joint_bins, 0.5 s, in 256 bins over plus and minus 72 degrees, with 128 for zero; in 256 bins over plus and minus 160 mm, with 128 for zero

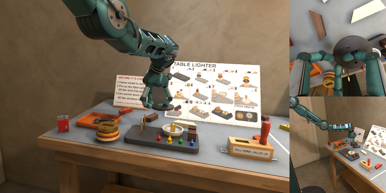R joints 15 40 46 38 -66 116, 625 -76 90, 1 4 -100, -76 -64 -3, 25, tips 0 -20 135, 20 11 135, -17 10 135. Torso joints 833. Base. Camera -19 -307 300, 90 37 -24, 39 -92 4

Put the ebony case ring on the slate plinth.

128 127 129 129 127 129 17 128 128 128 128 128 128 128 128 128 128 128 128 128
